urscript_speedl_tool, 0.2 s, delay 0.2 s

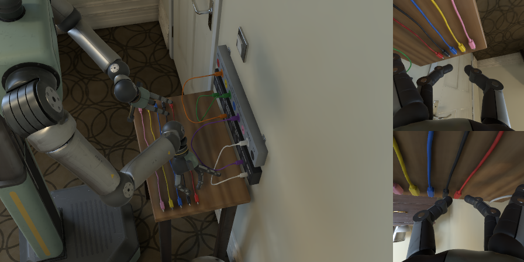R 47 1515 816, 32 82 -47, 82 1 57, 23, tips 0 -21 145, 23 103 129, 0 19 146, -23 102 129. L -144 1452 1160, 21 84 50, -94 3 34, 22, tips 0 21 145, 23 -103 129, 0 -19 146, -23 -102 129. Base. Camera 1551, 3 82 58, 100 -4 0

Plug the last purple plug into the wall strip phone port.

speedl(in_tool([0.000, 0.000, 0.000, 0.00, 0.00, 0.00]), a=5) # right
rq_move(209) # right
set_thumb([0.000, 0.000, 0.000]) # right
set_index([0.000, 0.000, 0.000]) # right
set_middle([0.000, 0.000, 0.000]) # right
set_ring([0.000, 0.000, 0.000]) # right
speedl(in_tool([-0.003, -0.131, 0.116, -0.25, -0.09, -0.32]), a=5) # left
rq_move(210) # left
set_thumb([0.000, 0.000, 0.000]) # left
set_index([0.000, 0.000, 0.000]) # left
set_middle([0.000, 0.000, 0.000]) # left
set_ring([0.000, 0.000, 0.000]) # left
set_base([0.000, 0.000, 0.00])
